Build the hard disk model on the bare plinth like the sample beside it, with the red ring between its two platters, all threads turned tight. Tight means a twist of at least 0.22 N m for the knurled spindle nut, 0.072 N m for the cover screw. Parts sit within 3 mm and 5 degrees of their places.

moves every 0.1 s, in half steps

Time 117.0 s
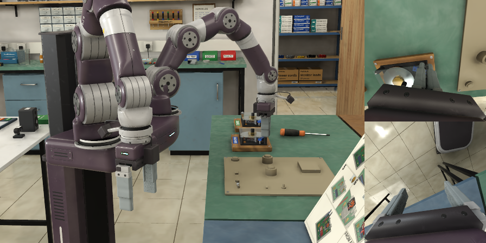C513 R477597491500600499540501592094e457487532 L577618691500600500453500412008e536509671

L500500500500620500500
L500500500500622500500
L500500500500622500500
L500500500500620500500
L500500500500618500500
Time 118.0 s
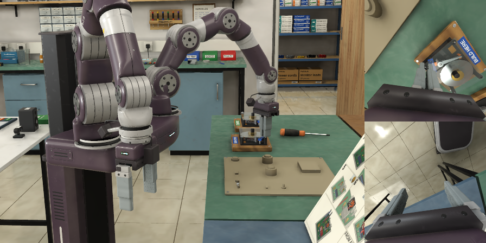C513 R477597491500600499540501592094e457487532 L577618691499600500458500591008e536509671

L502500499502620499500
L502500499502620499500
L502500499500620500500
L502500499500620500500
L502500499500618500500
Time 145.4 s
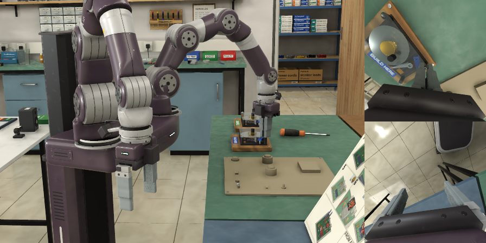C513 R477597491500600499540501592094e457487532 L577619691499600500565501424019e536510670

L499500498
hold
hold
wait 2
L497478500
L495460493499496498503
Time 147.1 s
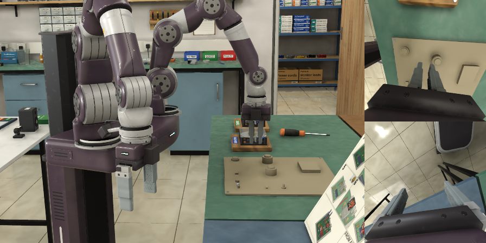C513 R477597491500600499540501592094e457487532 L561613645500600501599500485018e524496644

L458508391496454501500
L459508392497456502500
L458508391497456502500
L458508391497456500500
L458508391497454500500
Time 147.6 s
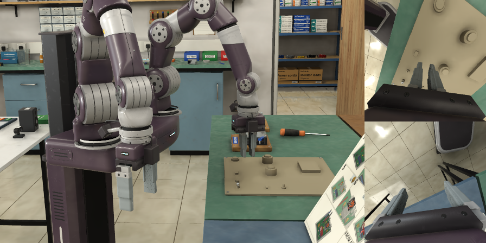C513 R477597491500600499540501592094e457487532 L550615616500600502596500526018e520496629

L459508392497454502500
L459510397497454502500
L462512407496456501500
L473520433496456501500
L484524460497458502500
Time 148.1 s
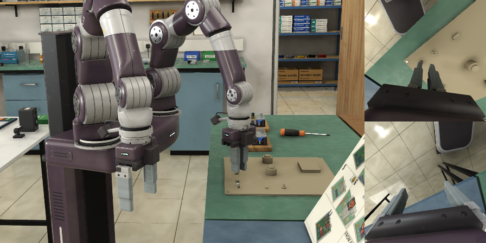C513 R477597491500600499540501592094e457487532 L542618593500600501580499560018e516500614

L493518483497472502500
L497506495
hold
hold
hold
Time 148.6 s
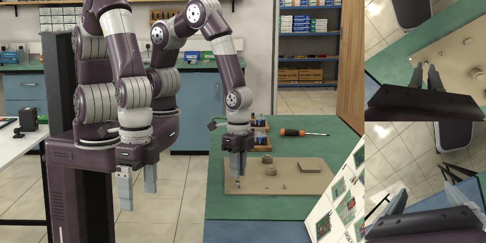C513 R477597491500600499540501592094e457487532 L540621589499600500569501572018e517501612

hold
L500500503
hold
hold
L500498503
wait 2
L500506503500496500500
L500512503502490499500
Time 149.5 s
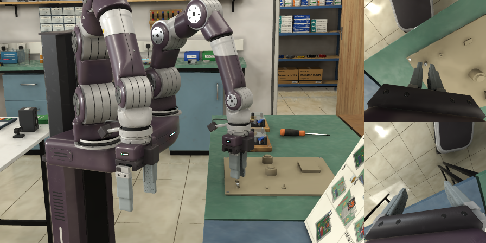C513 R477597491500600499540501592094e457487532 L540622590499600500568501574018e518502612

L500514503500488497500
L500512500499490498500
L498512501500494500500
L500514503
L500514503
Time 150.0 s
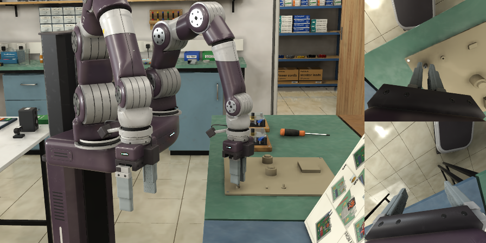C513 R477597491500600499540501592094e457487532 L540626590499600501563500578018e519505610

L500512503
L498508501
hold
hold
L500498503
hold
hold
L500498503
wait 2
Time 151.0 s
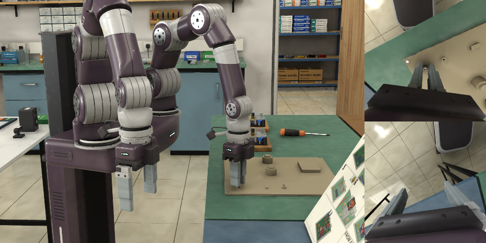C513 R477597491500600499540501592094e457487532 L541628590499600501563500578018e520506609

L500498503500500500495
hold
L498498501500500500495
L498500501499500498496
hold
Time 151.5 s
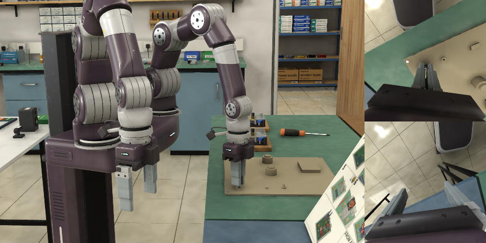C513 R477597491500600499540501592094e457487532 L541628590500600501563500578009e520506609

L500498503500500500497
hold
hold
hold
hold
L498486501
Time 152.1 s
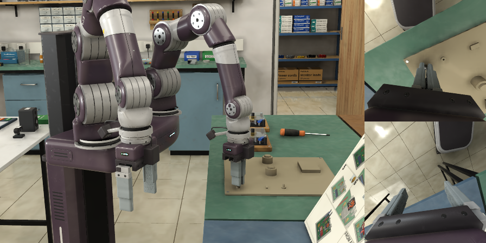C513 R477597491500600499540501592094e457487532 L541627590500600501563500578008e520506609

L500470503500494500500
L501456512500472500500
L502450528500446500500
L507452559500424500500
L510462588500412500500
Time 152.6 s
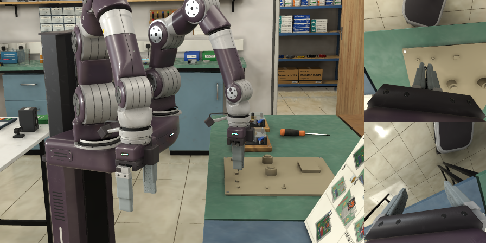C513 R477597491500600499540500592094e458487532 L542616598500600500524500597008e516498617

L514476607500408500500
L514488615500406500500
L514494617503406500500
L515496616503408500500
L516496618503408500500
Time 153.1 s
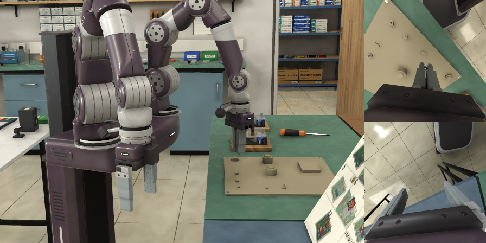C513 R477597491500600499540500592094e457487532 L545613628499600499442500581008e516493634

L515496619503408500500
L514494617504408499500
L514494617504408499500
L515496619504406499500
L516496618504408499500
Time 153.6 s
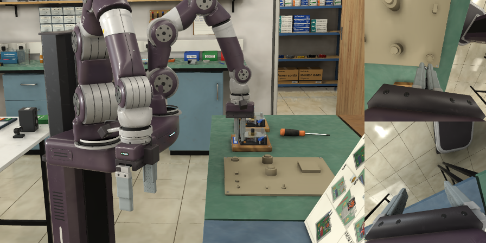C513 R477597491500600499540500592094e457487532 L549612658499600499400499509008e517493650

L515494619503408500500
L514494617503408500500
L515494619504406499500
L514496617504406499500
L514496617503406500500
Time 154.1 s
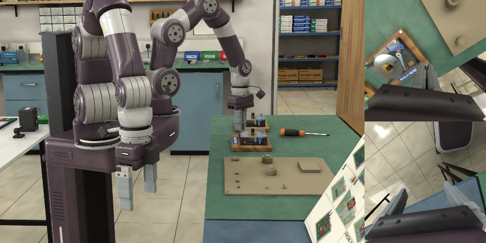C513 R477597491500600499540500592094e457487532 L553611689500600499428499431008e519496666

L514496617503408500500
L515494619503408500500
L514494615503408500500
L514498610503406500500
L513506598504408499500
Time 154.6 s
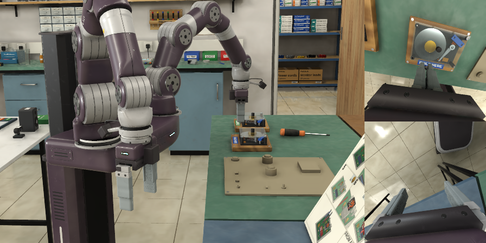C513 R477597491500600499540501592094e457487532 L557610719499600499505499400008e522503682

L509518569504408499500
L506526540502414499500
L503520518502444499500
hold
L499500498
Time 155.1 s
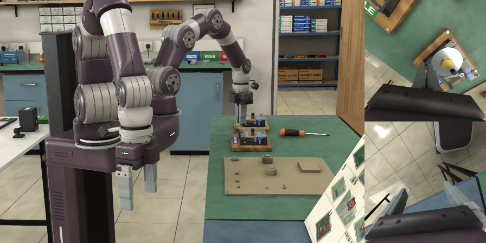C513 R477597491500600499540501592094e457487532 L558614726499600499553500415008e524510689

hold
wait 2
L499498498
hold
L498498497
hold
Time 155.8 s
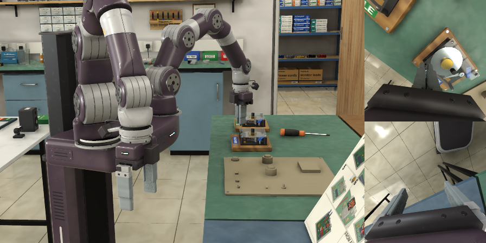C513 R477597491500600499540501592094e457487532 L558614726500600500552500415008e524509688

hold
hold
L500506500
L500512497
L500514497
L499512498
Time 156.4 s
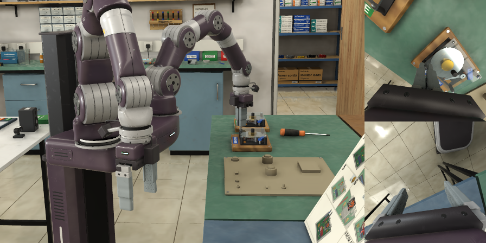C513 R477597491500600499540501592094e457487532 L558617726499600500552500415008e524511689

L497508500
hold
hold
hold
L500498500
